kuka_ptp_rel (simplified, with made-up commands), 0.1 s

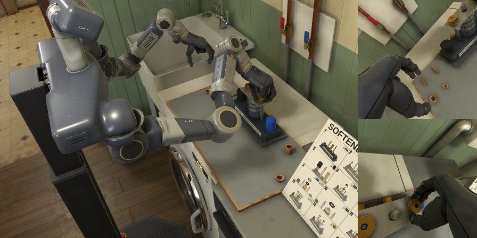R joints -3 76 -58 60 21 -110 86, 614 -43 1024, 0 0 -100, 70 -72 0, 25, tips 12 28 125, 24 68 125, 7 67 125, -10 40 61, -21 40 55. L joints 53 63 -49 105 56 -97 13, 505 254 1065, 0 0 -100, -97 26 0, 60, tips 15 -9 124, 24 -84 125, 7 -85 126, -10 -40 66, -21 -40 59. Torso joints 590. Base. Camera 44 -940 1839, 20 74 -64, 92 -37 -15

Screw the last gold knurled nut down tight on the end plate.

R: PTP_REL {A1 4.41, A2 -0.69, A3 -1.18, A4 5.12, A5 3.73, A6 5.18, A7 -8.63}
R: GRIP(29.0)
L: PTP_REL {A1 0.00, A2 0.12, A3 0.11, A4 -0.04, A5 0.12, A6 -0.08, A7 0.00}
SET_torso({t1 -0.9})
